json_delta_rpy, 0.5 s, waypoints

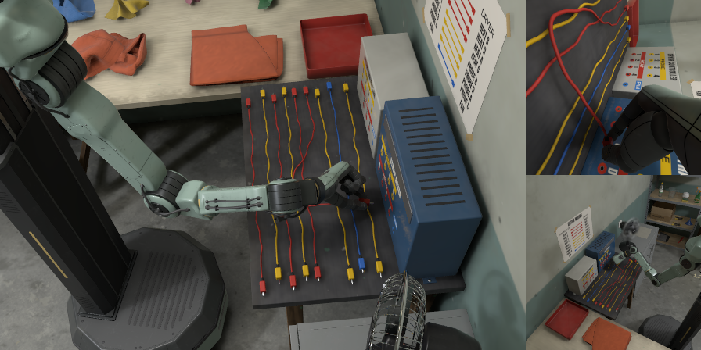R 742 24 64, 77 -2 -64, 2 100 0, 0, tips 19 43 149, 21 70 150, 8 54 76, -14 51 67. Base. Camera 713 -761 1222, -16 58 -80, 98 17 -7

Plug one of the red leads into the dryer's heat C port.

{"arm": {"position": {"x": 17.3, "y": 19.6, "z": -11.6}, "rotation": {"roll": 0.2, "pitch": 0.5, "yaw": 14.6}, "thumb": {"thumb_x": 2.2, "thumb_y": 17.2, "thumb_z": -5.5}, "index": {"index_x": 2.7, "index_y": -17.2, "index_z": -6.1}, "ring": {"ring_x": 0.0, "ring_y": -0.1, "ring_z": -0.1}}, "base": {"forward": 0.5, "left": 0.0, "turn_left": 0.0}}
